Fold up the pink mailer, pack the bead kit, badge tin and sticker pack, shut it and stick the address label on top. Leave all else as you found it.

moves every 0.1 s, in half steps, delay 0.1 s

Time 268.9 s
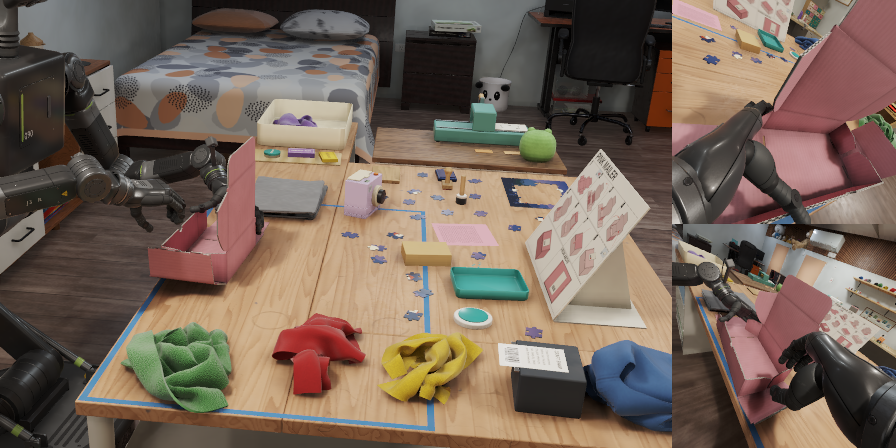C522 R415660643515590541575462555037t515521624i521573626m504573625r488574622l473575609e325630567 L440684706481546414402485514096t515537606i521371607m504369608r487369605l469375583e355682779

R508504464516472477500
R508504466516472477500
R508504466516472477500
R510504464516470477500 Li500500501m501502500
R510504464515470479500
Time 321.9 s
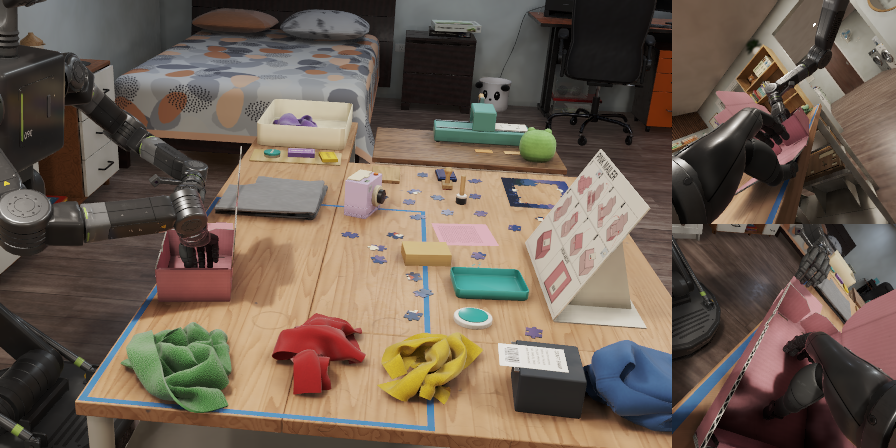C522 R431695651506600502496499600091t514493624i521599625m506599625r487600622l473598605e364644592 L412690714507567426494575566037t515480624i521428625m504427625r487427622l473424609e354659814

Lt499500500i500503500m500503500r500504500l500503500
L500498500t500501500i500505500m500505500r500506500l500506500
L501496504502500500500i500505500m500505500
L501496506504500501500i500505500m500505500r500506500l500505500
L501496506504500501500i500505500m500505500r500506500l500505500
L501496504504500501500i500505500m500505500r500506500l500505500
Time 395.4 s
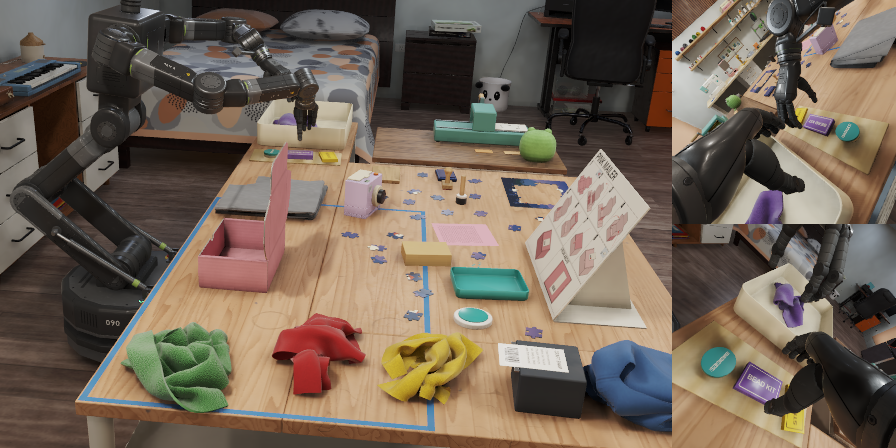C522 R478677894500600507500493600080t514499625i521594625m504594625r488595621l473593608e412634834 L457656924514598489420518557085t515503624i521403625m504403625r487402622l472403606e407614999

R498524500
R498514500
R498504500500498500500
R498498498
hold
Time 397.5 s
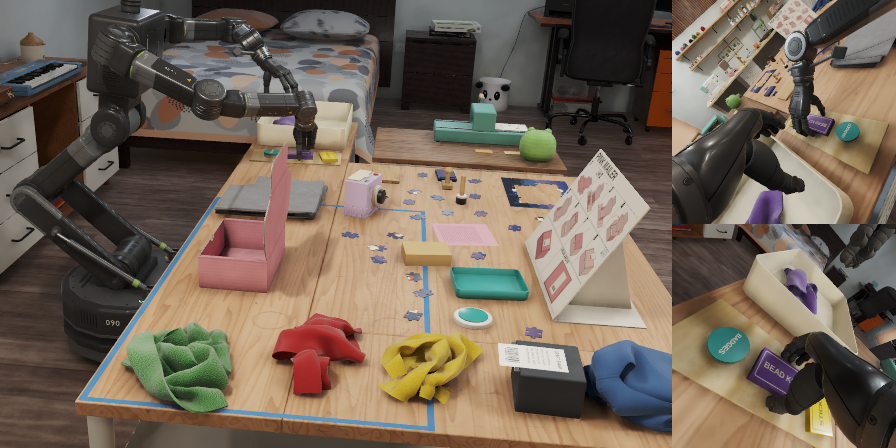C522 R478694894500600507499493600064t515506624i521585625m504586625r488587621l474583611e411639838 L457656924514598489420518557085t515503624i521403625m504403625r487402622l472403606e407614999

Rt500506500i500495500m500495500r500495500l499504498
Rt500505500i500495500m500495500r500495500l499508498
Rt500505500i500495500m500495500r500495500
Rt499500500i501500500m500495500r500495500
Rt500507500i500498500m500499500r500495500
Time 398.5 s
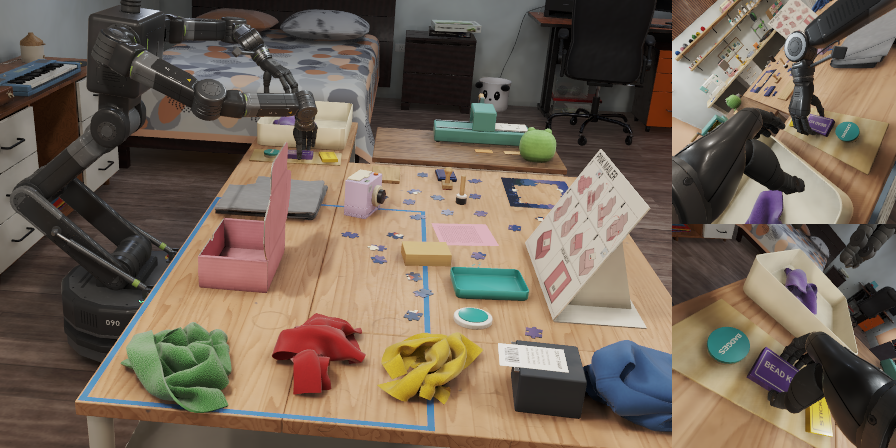C522 R478694894500600507499493600050t516514624i521579625m504579625r488579622l472590609e410639838 L457656924514598489420518557085t515503624i521403625m504403625r487402622l472403606e407614999

hold
R494462495500502500500 Lt500498500m500501500r500502500l500501500
R489424487500506500500 Lt500493501i500503500m500502500
R482406471500512498500 L498496498t500498500i500502500
R470418458500518500500 Li500501500
R463424445500524502500e468482410
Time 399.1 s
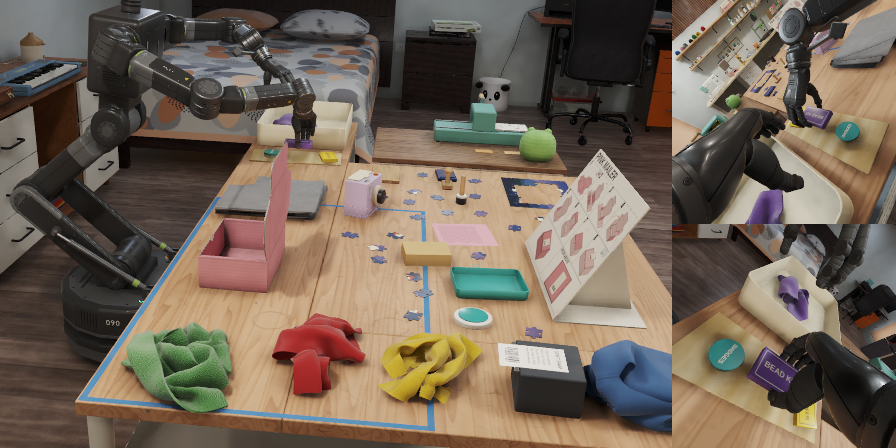C522 R476682891501600507504493600050t516514624i521579625m504579625r488578622l472590609e409637829 L457656924514598489420518557079t515499625i521406625m504405625r487404621l472404606e407614999

R456428435502528502500e458480405
R450434428502528500500
R445442422500528500500 L497500492
R443454418500524502500 L495506462502502504500
R439464413500518502500 L492512426504504506500
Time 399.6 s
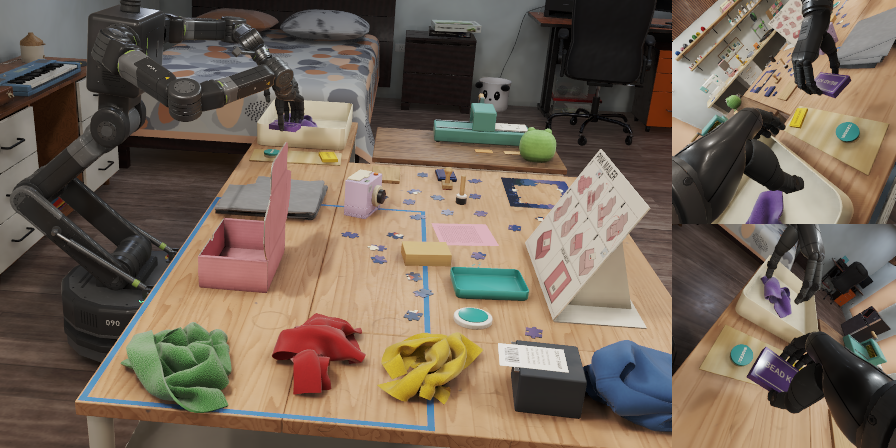C522 R465664874503600507527493596050t516514624i521579625m504579625r488578622l472590609e397633804 L457656923514598489420518557081t515501624i521405626m504405625r487404621l472404606e407614999

R436474411500512502500 L490516408506506505500
R436478407500510500500t499522497 L490520405506506505500
R434480409500508500500 L489524415506506505500e543506416
R437482415500506502500e417472445 L490534429504504506500e532508427
R459488447500504502500 L494548448504504504500
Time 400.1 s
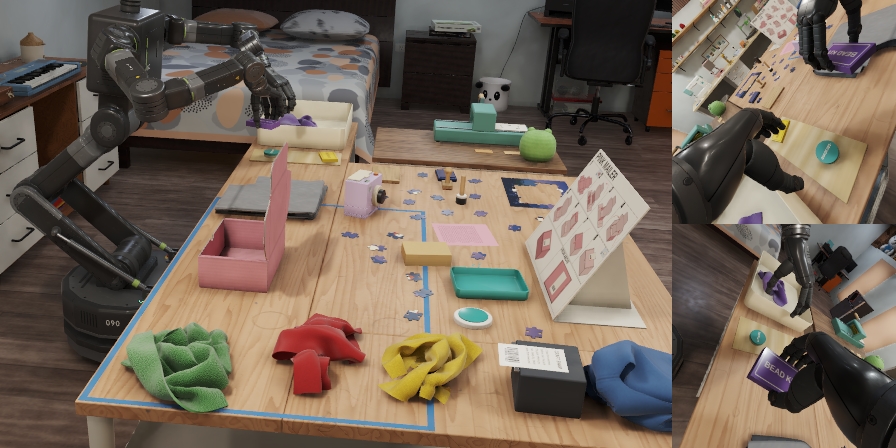C522 R449657850504600506539493592050t515514624i521578625m504578625r488578622l472590609e376629785 L455661902508599494422510562081t515501624i521405626m504405625r487404621l472404606e419616999

R485494483 L495562464
L497576484
L498580494
L498552500500500500500
hold
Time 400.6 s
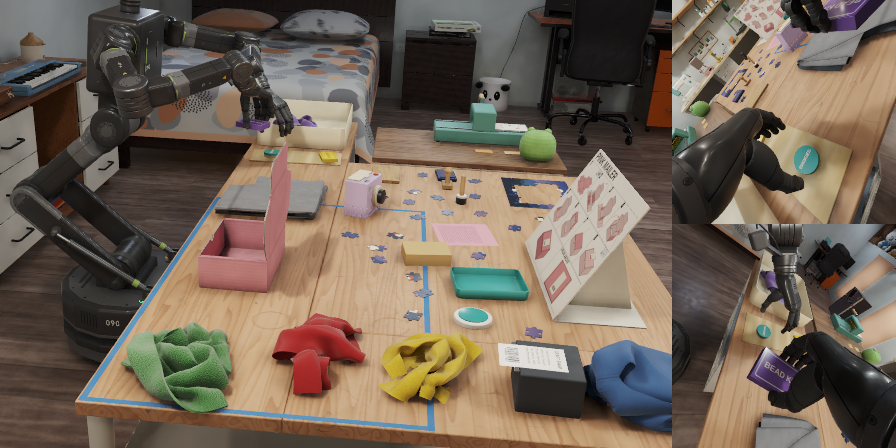C522 R444656844503600507541493591050t515514624i521578625m504578625r488579622l472590609e369626781 L455678893506600496423507563081t515501624i521405626m504405625r487404621l472404606e421625989

R498496500
hold
hold
hold
R498498504
R499498506
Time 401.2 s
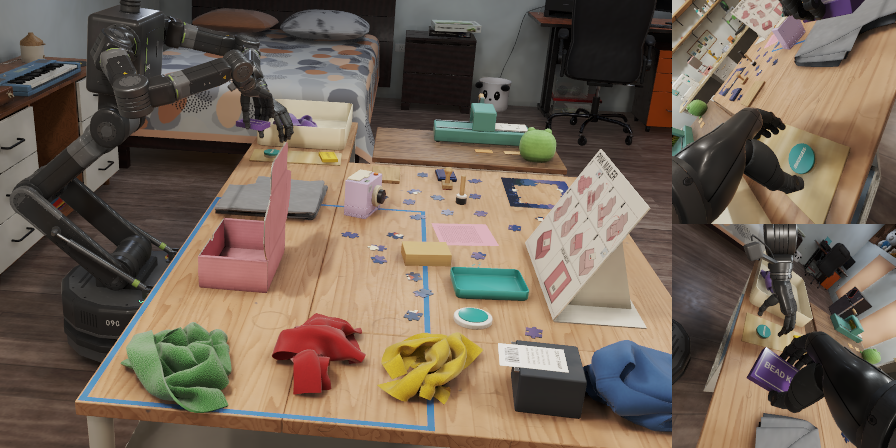C522 R444656843503600507541493591050t515514624i521578625m504578625r488579622l472590609e369626781 L454681893506600496423507563081t515501624i521405626m504405625r487404621l472404606e421627989

hold
hold
hold
L498514502t500496500i500504500m500504500r500504500l500503502
L498530502t500490501m500503501
L498540502t500498500i500501500m500502500r500502500e496518496
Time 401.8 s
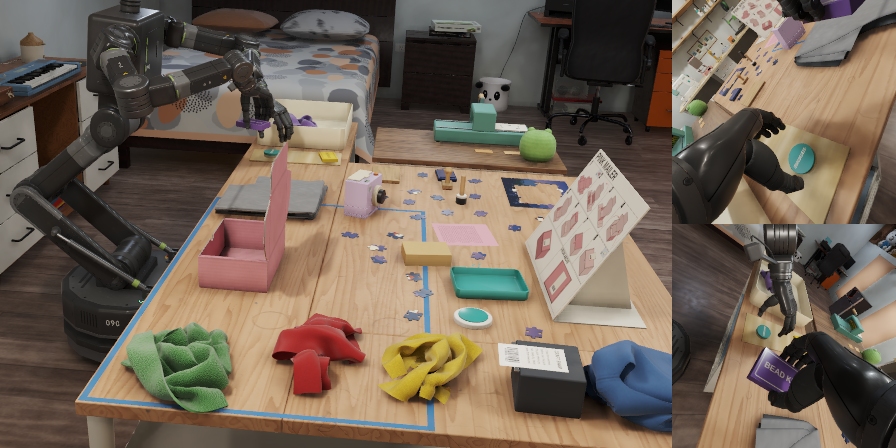C522 R444656844503600507541493591050t515514624i521578625m504578625r488579622l472590609e370626781 L454682893506600496423507563080t515500624i521406626m504406625r487405621l472404606e421627989

Rt501523496r500496499 L500538500t500494500i500503500m500502500r500501500e496516496
L498538502t500503500i500501500m500501500e496520496
L498536502t500502500e496522496
L498520502
hold
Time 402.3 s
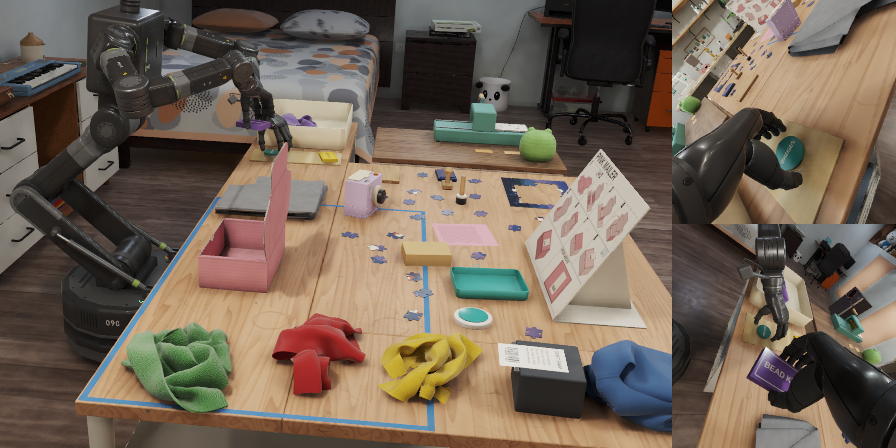C522 R444656844503600507541493591050t515514624i521578625m504578625r487578621l472590609e370626781 L454693893505600496423507563072t515496625i521410625m504409625r487408621l472407608e420632988

L498498502
hold
Lt500499500i500502500m500503500r500503500l500502501
Lt500497500i500504500m500505500r500505500l500504501
Li500504500m500505500r500505500l500504501
Lt500497500i500504500m500505500r500505500l500505501
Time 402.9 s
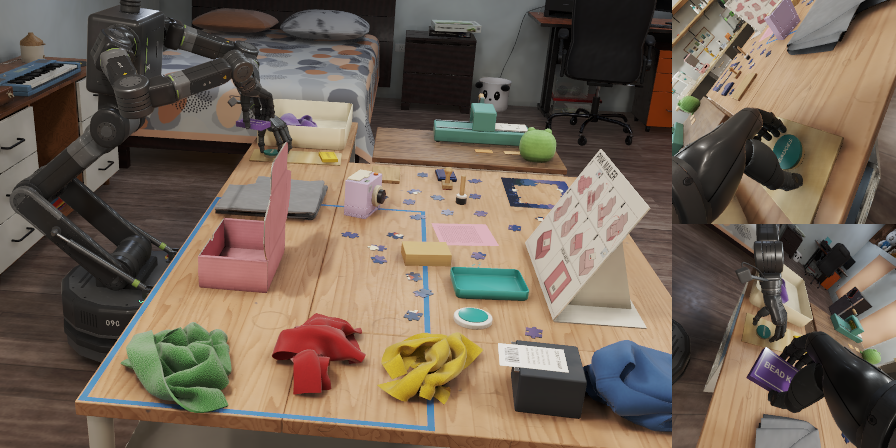C522 R444656844503600507541493591050t515514624i521578625m504578625r487578621l472590609e370626781 L454694893506600496423507563069t515496625i521412625m504412625r487411621l472410609e420633988

Lt500497500i500505500m500505500r500505500l500506500
Lt500497500m500505500r500505500l500506500
Lt500496500i500505500m500505500r500505500l500504500
Lt500496500i500505500m500505500r500505500l500505500
Lt500496500i500505500m500505500r500505500l500505500
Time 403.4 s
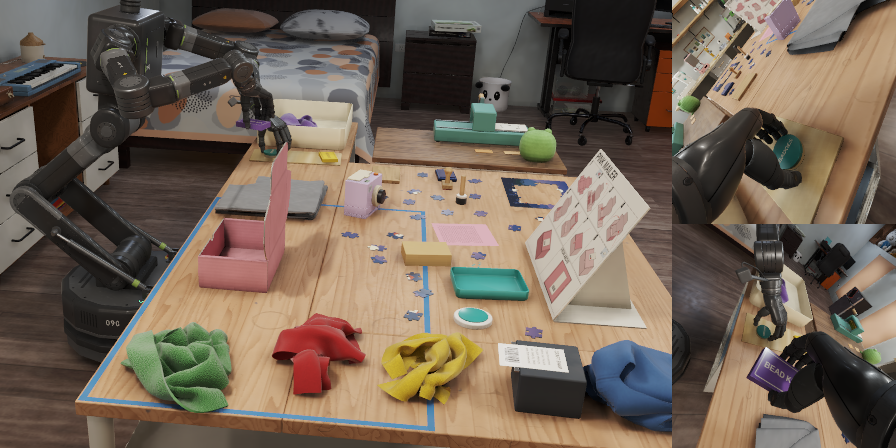C522 R444656844503600507541493591050t515514624i521578625m504578625r487578621l472590609e370626781 L454694893506600496423507563059t515493625i521419625m504419625r487419621l472418609e420633988

Lt500496500i500505500m500505500r500505500l500505500
Lt500496500i500505500m500505500r500505500l500505500
Lt500501500i500502500m500501500r500505500l500505500
Lt501492499i500503499m500502499r500504500l500503500
Lt501483499i500507499m500503499r500503500
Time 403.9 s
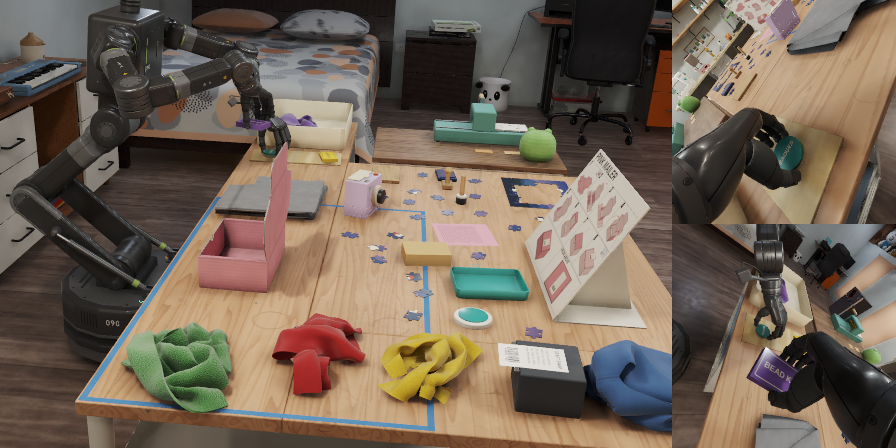C522 R444656844503600507541493591050t515514624i521578625m504578625r487578621l472590609e370626781 L454694893506600496423507563053t515492625i521424626m504424626r487426621l472426609e420633988

Lt502476497i500510498m500505498
Lt501478497i500511498m500506498
Lt501477496i500514497m500509498r500503500l500503500
hold
Li499515498
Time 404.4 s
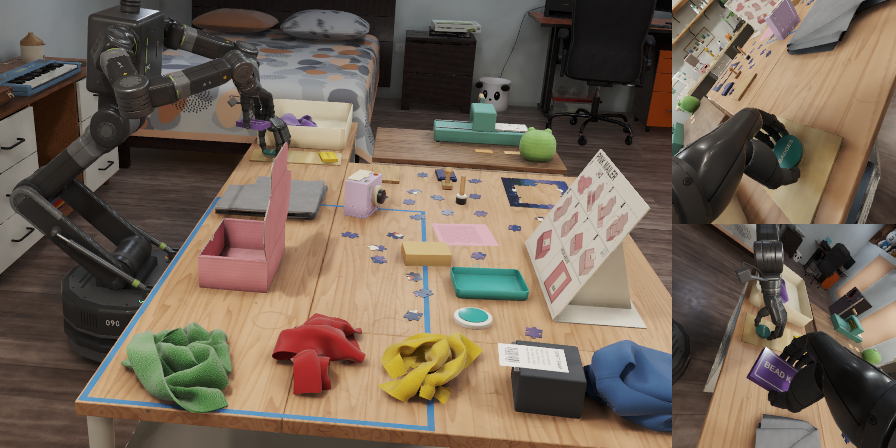C522 R444656844503600507541493591050t515514624i521578625m504578625r487578621l472590609e370626781 L454694893506600496423507563049t515488624i521423625m504424625r487430621l472428609e419633988

L498492502i499514498
L498460504
L497426508498502500500
L491408517500506500500
L484412529500510500500e501442536
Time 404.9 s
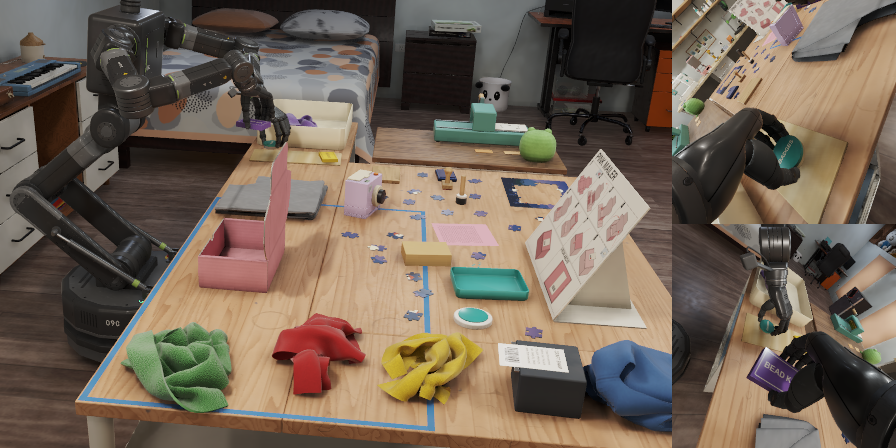C522 R444656844503600507541493591050t515514624i521578625m504578625r487578621l472590609e370626781 L454684894506600495424507564049t515488624i521424625m504424625r487431621l472429609e420630990

L481416542500512500500e494440547
L478418554500514500500
L475424564500518502500
L474432574500518502500
L475446584500516500500
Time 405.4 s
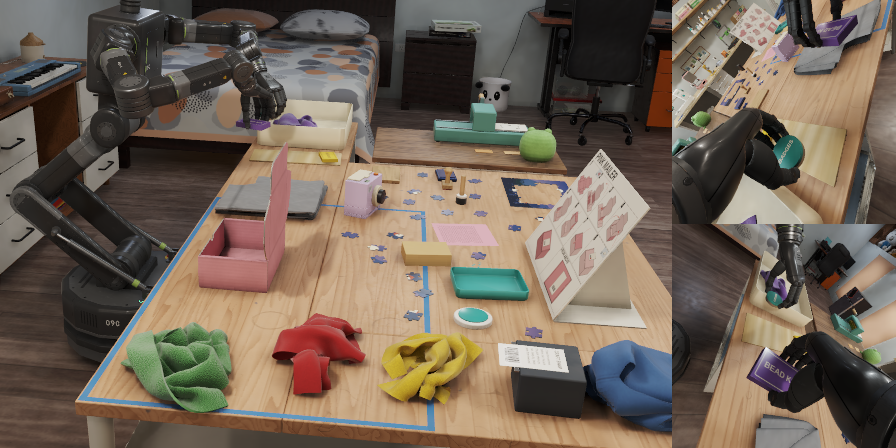C522 R444656844503600507541493591050t515514624i521578625m504578625r487578621l472590609e370626781 L449663907505600495432507573049t515488624i521424625m504424625r487431621l472429609e417615999

L476458594500516500500
L478470600500514502500
L480480598500512502500e428482576
L487488563
L494496523
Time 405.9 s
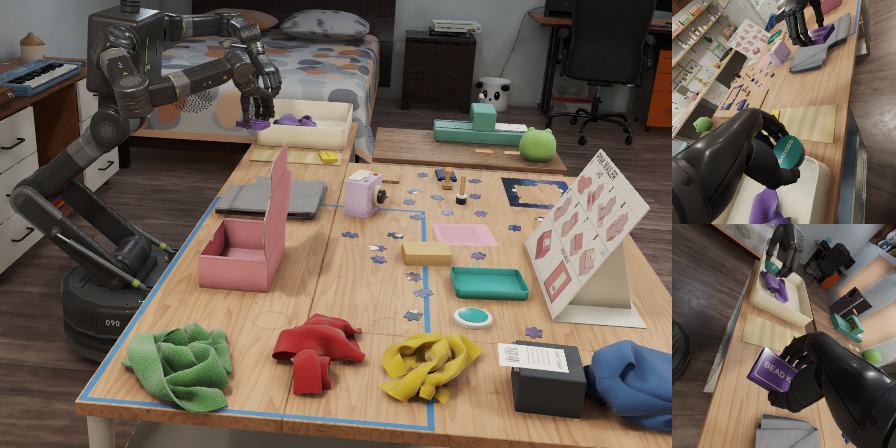C522 R444656844503600507541493591050t515514624i521578625m504578625r487578621l472590609e370626781 L444655929504600494441507580049t515488624i521424625m504424625r487431621l472429609e401609999

L498500502
hold
hold
B500498500
B500493500
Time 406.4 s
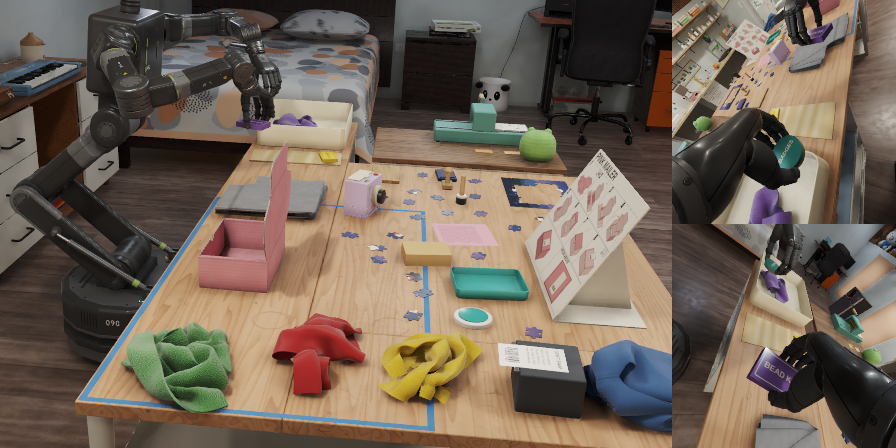C522 R444656844503600507541493591050t515514624i521578625m504578625r487578621l472590609e370626781 L443655931504600494442507581049t515488624i521424625m504424625r487431621l472429609e398609999

B501488500
B501483500
B502478500
Ri499488499r501497500 B502474500
B502470500
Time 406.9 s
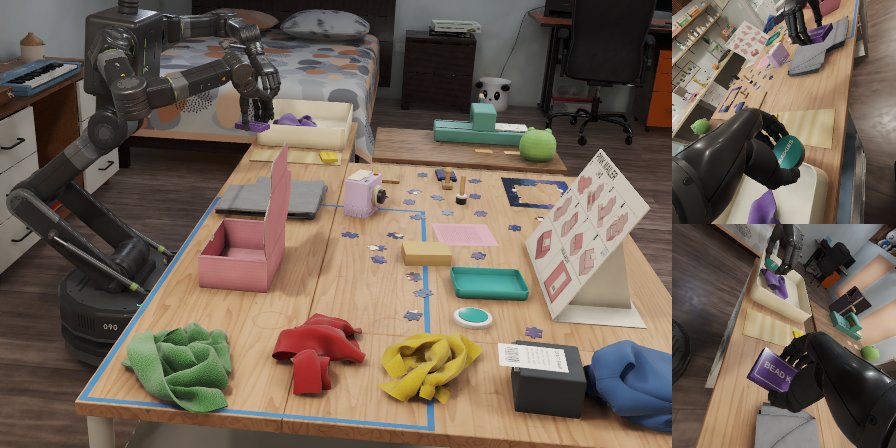C522 R444656836503600506541493591050t515514624i521578625m504578625r487578621l472590609e370626774 L443655923504600494442507581049t515488624i521424625m504424625r487431621l472429609e398609999

B502465499
B503460499
B503457500
B503452500
B503449500
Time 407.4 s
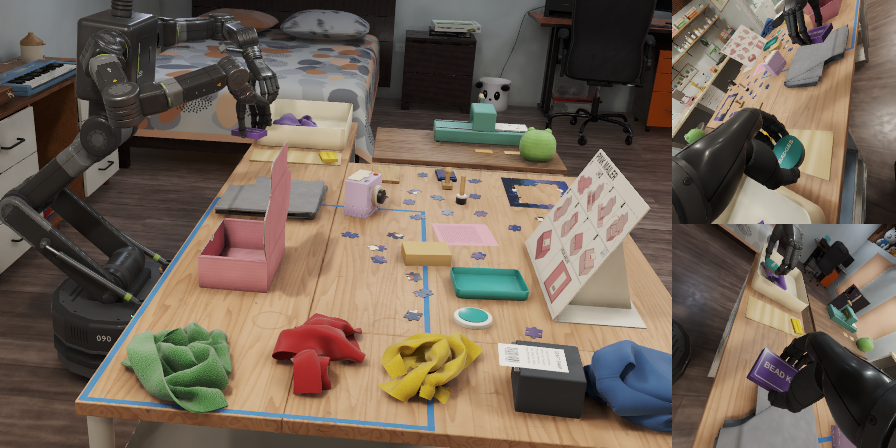C522 R444656816503600506541493591050t515514624i521578626m504578625r488578622l472590609e369626754 L443655903504600494442507581049t515488624i521424625m504424625r487431621l472429609e398609999

B504445499
B504442500
B504439500
B504436500
B504435499
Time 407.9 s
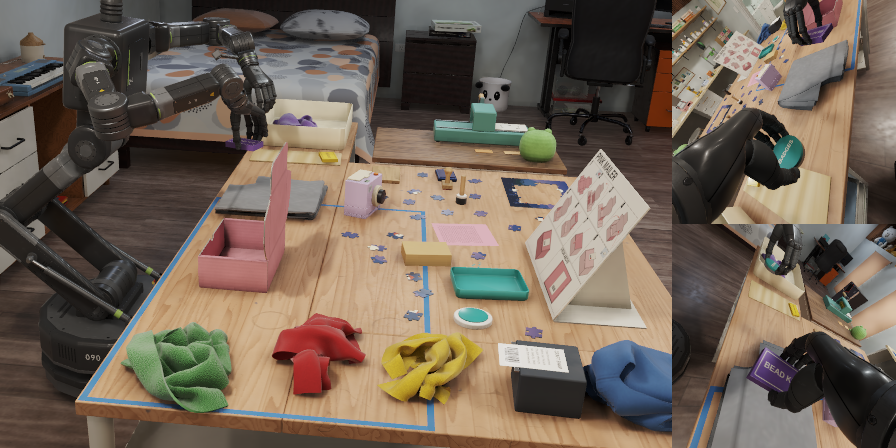C522 R443656785503600506541493591050t515514624i521578626m504578625r488578622l472590609e369626725 L442655872504600494442507581049t515488624i521424625m504424625r487431621l472429609e398609971

B505432499
B505431499
B505428500
B504429500
B505428499
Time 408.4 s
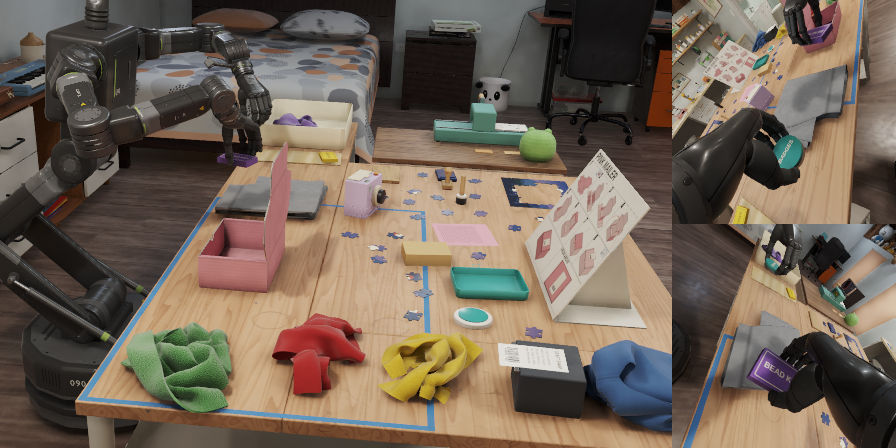C522 R443656748503600507541493591050t515514624i521578626m504578625r488578622l472590609e368626688 L442655835504600494442507581049t515488624i521424625m504424625r487431621l472429609e398609935

B505427499
B505428499
B505428500
B505429500
B505428500
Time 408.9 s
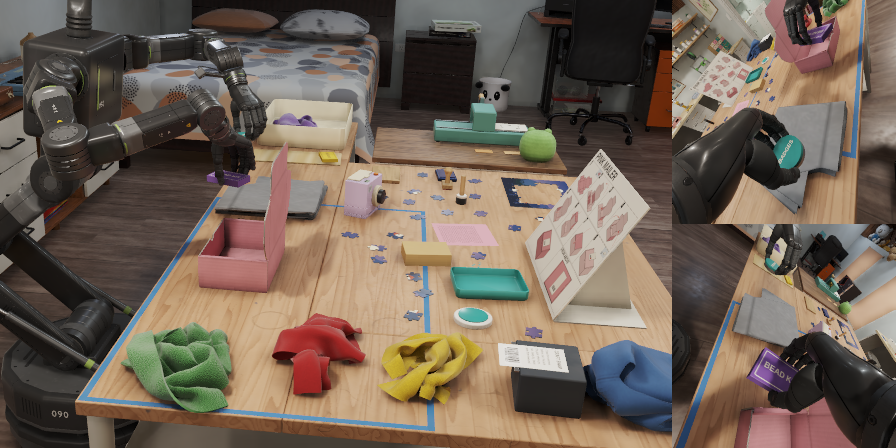C522 R442656709503600506542493591050t515514624i521578626m504578625r488578622l472590609e367626650 L442655796504600494442507581049t515488624i521424625m504424625r487431621l472429609e398609896

B504431499
B504431499
B504433499
B505437500
B504438500
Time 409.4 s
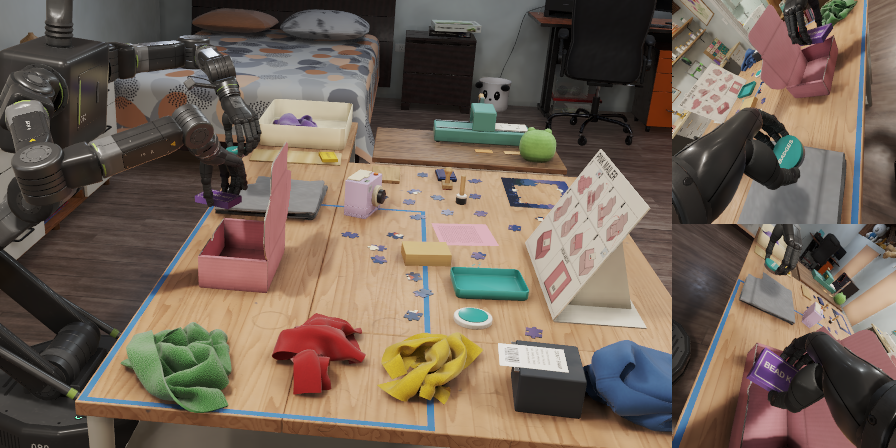C522 R441656672503600507542493590050t515514624i521578626m504578625r488578622l472590609e366626613 L441655759504600494443507582049t515488624i521424625m504424625r487431621l472429609e397609859

B504442500
B504445499
B504448499
B503451499
B503455500
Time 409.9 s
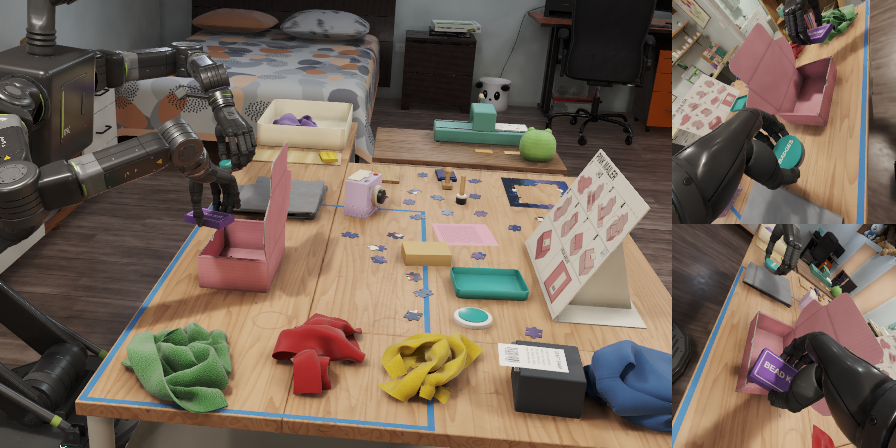C522 R441656642503600507542493590050t515514624i521578626m504578625r488578622l472590609e366626582 L440655729504600494443507582049t515488624i521424625m504424625r487431621l472429609e397609828

B502460500
B502463500
B502468500
B502473500
B502478500
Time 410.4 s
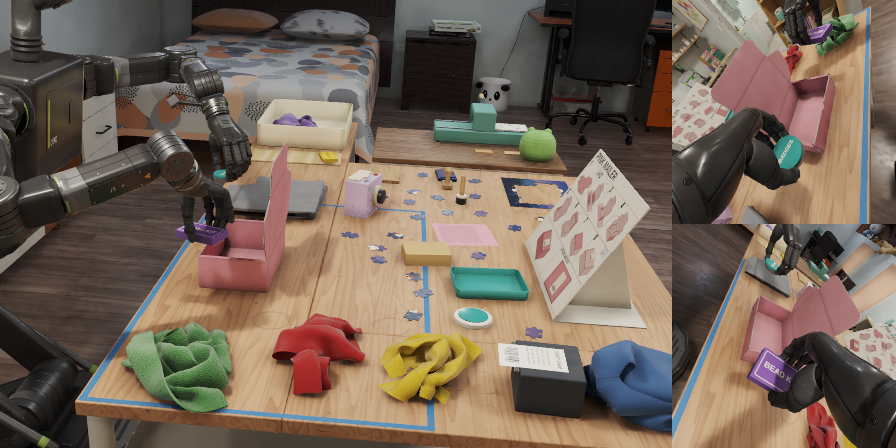C522 R440656622503600507542493590050t515514624i521578626m504578625r488578622l472590609e365626561 L440655709504600495443507582049t515488624i521424625m504424625r487431621l472429609e396609807

B501482500
B501487500
B501491500
hold
hold
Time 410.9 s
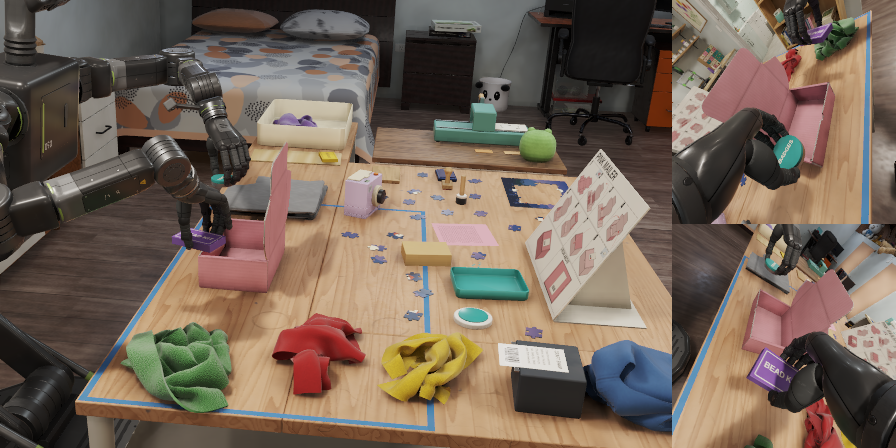C522 R440656614503600507542493590050t515514624i521578626m504578625r488578622l472590609e365626552 L440655702504600494443507582049t515488624i521424625m504424625r487431621l472429609e396609799

hold
hold
hold
Lt501478497i498515497m502509498
hold
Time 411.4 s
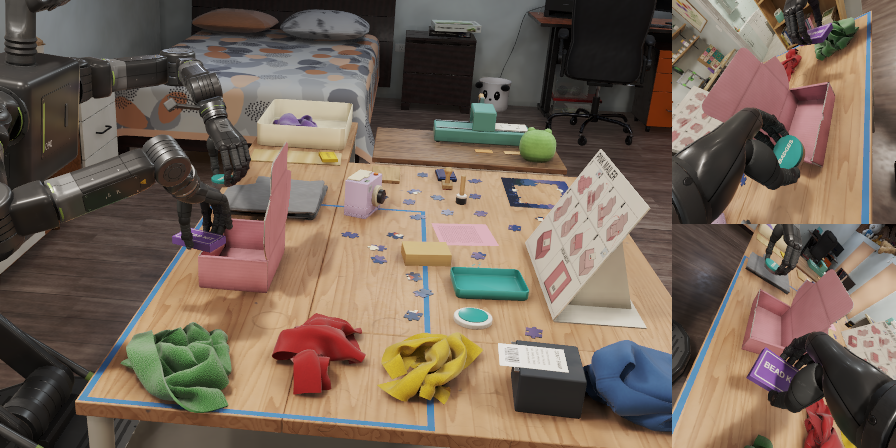C522 R440656615503600506542493590050t515514624i521578626m504578625r488578622l472590609e365626552 L440655702504600494443507582049t515488624i521424625m504424625r487431621l472429609e396609798

hold
hold
R508504543500496500500
R518512587500494500500
R525516612500492500500
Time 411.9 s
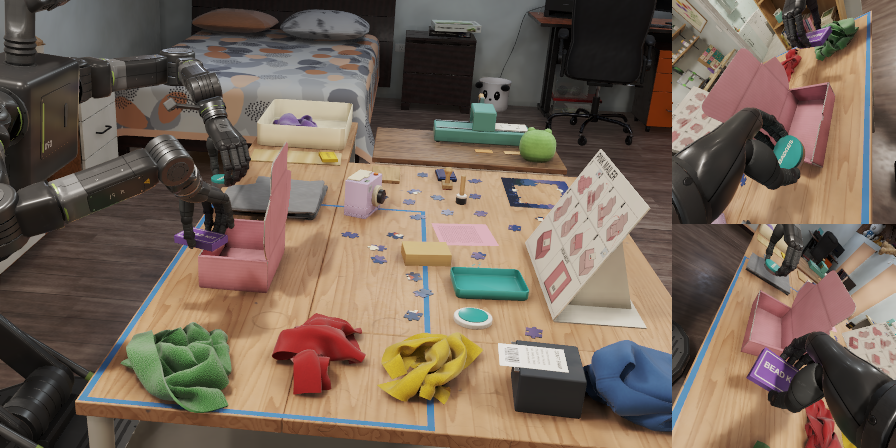C522 R441657620503600507541493591050t515514624i521578626m504578625r488578622l472590609e367627553 L440655702504600494443507582049t515488624i520424625m505424625r487431621l472429609e396609798

R524514608500492500500
R522514606500492498500
R522514606500492498500e566514560
R521520596500494498500e560512559
R522526586500494500500e550516558
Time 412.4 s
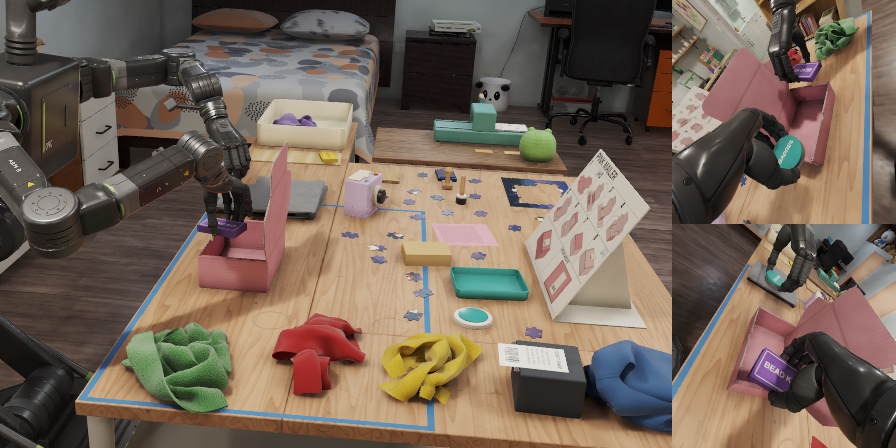C522 R448662648502600506534493594050t515514624i521578626m504578625r488578622l472590609e385633568 L440655702504600494443507582049t515488624i520424625m505424625r487431621l472429609e396609798

R521540570500496500500e537522553
R519548552500496498500
R513560535
R512564519
R511564507
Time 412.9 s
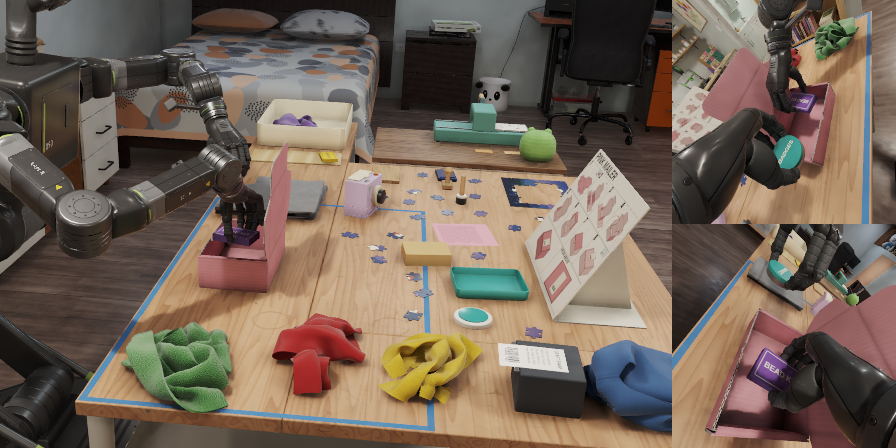C522 R453675663502600506531494595050t515514624i521578626m504578625r488578622l472590609e394638581 L440655702504600494443507582049t515488624i520424625m505424625r487431621l472429609e396609798

R508562499t500523495i500488498m501494499r499497499
R502556498
R500548498
R500542498
R500538498
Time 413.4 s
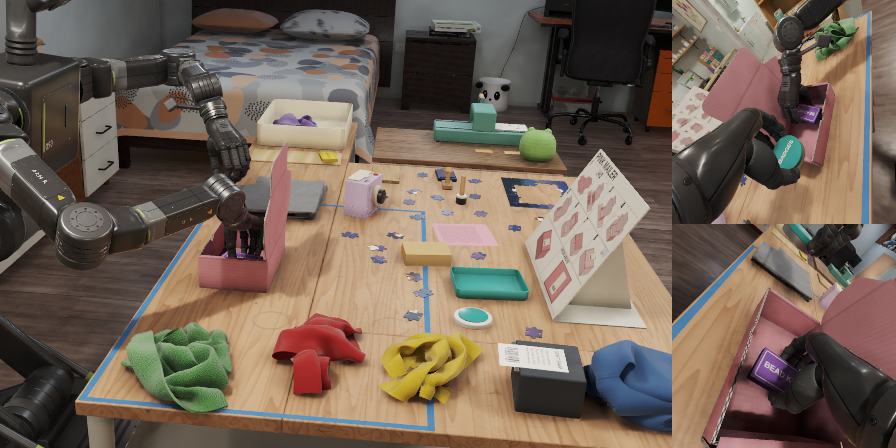C522 R455690664502600506531494595049t515514624i521578626m504579625r487579621l472590609e393646584 L440655702504600494443507582049t515488624i520424625m505424625r487431621l472429609e396609798

R498522500
hold
Li500514497m500509498
hold
hold
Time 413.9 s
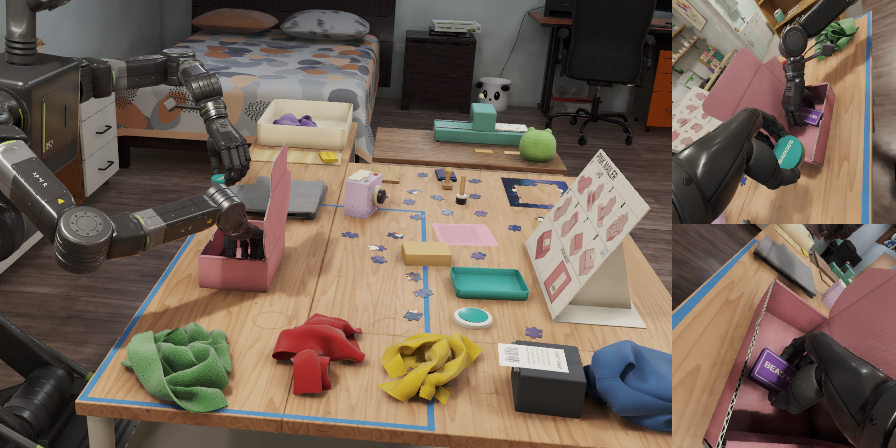C522 R455694664502600506531493595049t515514624i521578626m504579625r487579621l472590609e392648585 L440655702504600494443507582049t515488624i520424625m505424625r487431621l472429609e396609798

hold
R498498496
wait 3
Rt500511499i500494500m500497500r500498500
Rt501500500i500499500m500499500r500499500
Rt500499500i500501500m500501500r500501500l500501500
Rt500499500i500502500m500502500r500502500l500502499
R498498498t499499500i500502500m500503500r500503500l500503499
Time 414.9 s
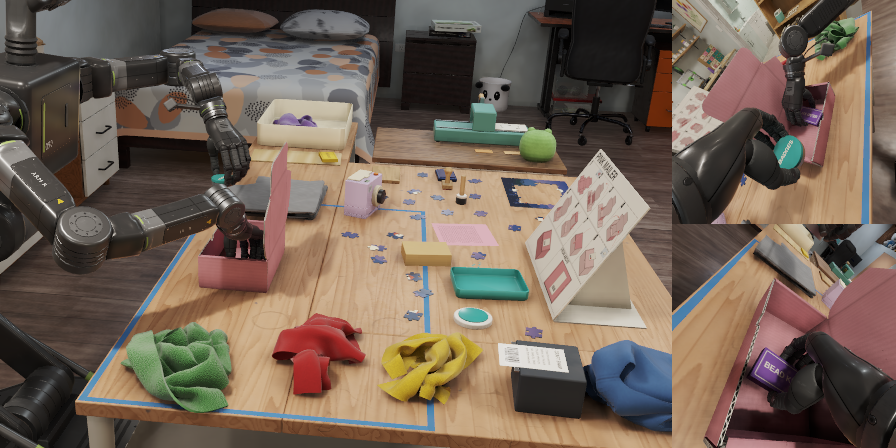C522 R455694663502600506531493595053t516511624i521580626m504580625r487579621l472590609e391648585 L440655702504600494443507582049t515488624i520424625m505424625r487431621l472429609e396609798

Rt500498500i500503500m500503500r500504500l500504499
Rt500493500i500508500m500508500r500508500l500507497
Rt500493500r500508500l500507497
Rt500495500l500505498
Rl499502499
Rl500499500
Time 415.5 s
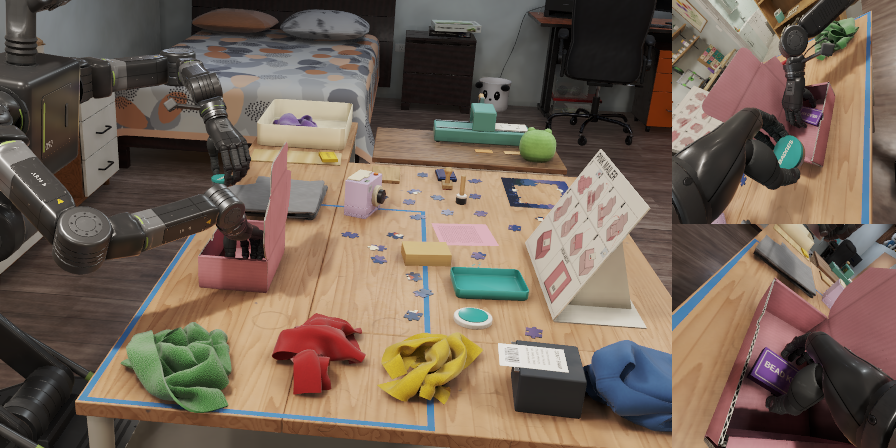C522 R454694663502600506531493595068t515505624i521588626m504588625r487589621l473596607e391648584 L440655702504600494443507582049t515488624i520424625m505424625r487431621l472429609e396609798

Rl500498501
Rl500497501
Rl500496502
hold
R498478500
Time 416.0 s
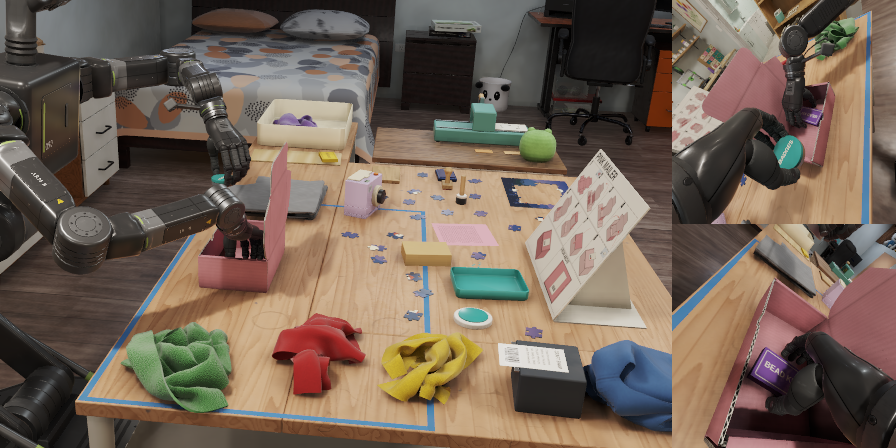C522 R454694663502600506531493595069t515504624i521589626m504589625r487589621l472592608e391648584 L440655702504600494443507582049t515488624i520424625m505424625r487431621l472429609e396609798

R496446500
R494418499e513462485
R490408497
R485408493500502500500
R481412492502506500500
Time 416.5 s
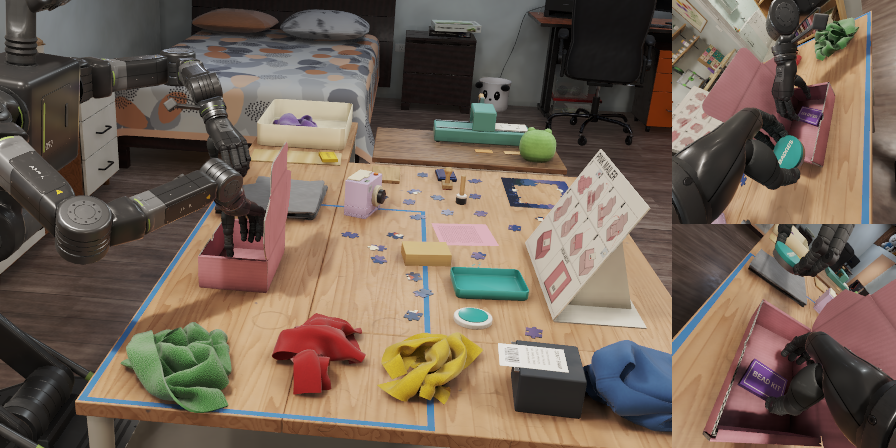C522 R453678663503600506531493595069t515504624i521589626m504589625r487589621l472591609e393642582 L440655702504600494443507582049t515488624i520424625m505424625r487431621l472429609e396609798

R480426480500512502500
R479446466500520502500
R477464452500528500500
R475476446500534500500
R474482440500536500500 L508506483500502500500
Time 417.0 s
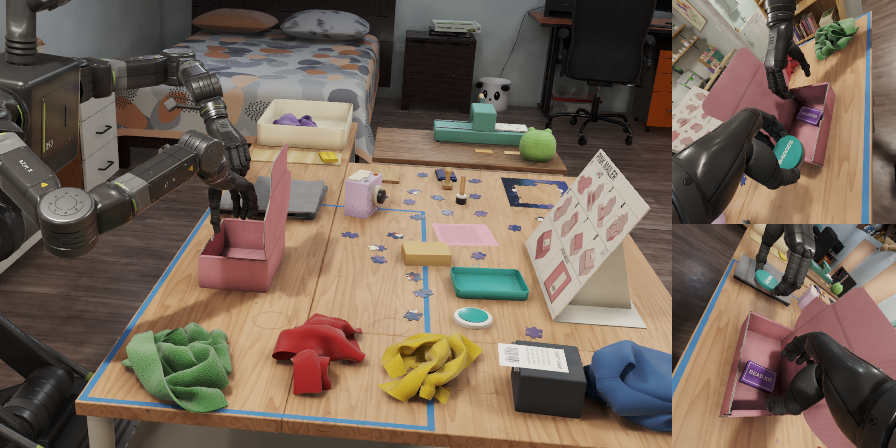C522 R448663655504600506547493588069t515504624i521589626m504589625r487589621l472591609e390635573 L440655702504600494443507582049t515488624i520424625m505424625r487431621l472429609e396609798

R474486440500536500500 L526520455500506500500
R476488438500536500500 L538534436500510500500
R476488438500536500500 L542540434500510498500
R476486436500538500500e450478459 L539546442500510498500
R474486438500538500500e450476463 L532552453500508498500
